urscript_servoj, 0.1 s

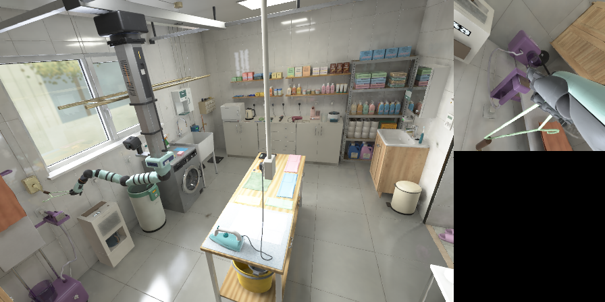R joints -17 77 43 -42 -65 -114, 779 337 1169, 96 25 -15, -26 46 -85, 0, tips 56 100 78, 22 53 77, 5 53 76, -12 51 76, -29 49 68. Torso joints 186. Base. Camera -1203 1159 2083, 41 -82 -41, -91 -40 -11
servoj([-0.3018, 1.3508, 0.7477, -0.7328, -1.1427, -1.9822])
rq_move(255)
set_thumb([0.056, 0.100, 0.078])
set_index([0.022, 0.053, 0.077])
set_middle([0.005, 0.053, 0.076])
set_ring([-0.012, 0.051, 0.076])
set_little([-0.029, 0.049, 0.068])
set_torso([0.186])
set_base([0.000, 0.000, 0.0000])

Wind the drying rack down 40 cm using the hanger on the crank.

servoj([-0.3158, 1.3227, 0.7554, -0.6398, -1.0934, -2.0523])
set_index([0.022, 0.052, 0.077])
set_middle([0.005, 0.053, 0.077])
set_ring([-0.012, 0.050, 0.075])
set_little([-0.029, 0.049, 0.069])
set_base([0.000, 0.000, -0.0001])
